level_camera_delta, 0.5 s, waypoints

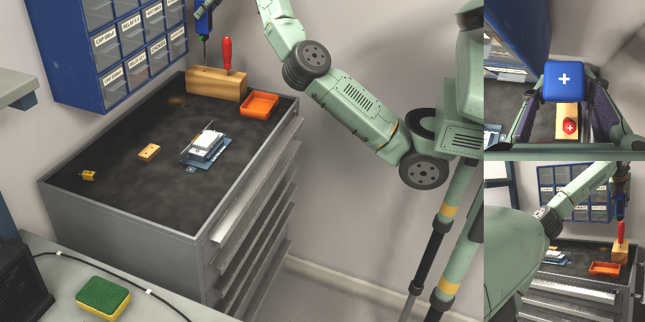R -116 458 1316, -62 75 23, 34 -1 94, 41. Base. Camera 734, 0 61 79, 100 0 0

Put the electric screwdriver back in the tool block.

R490518518497501496491 B500500500
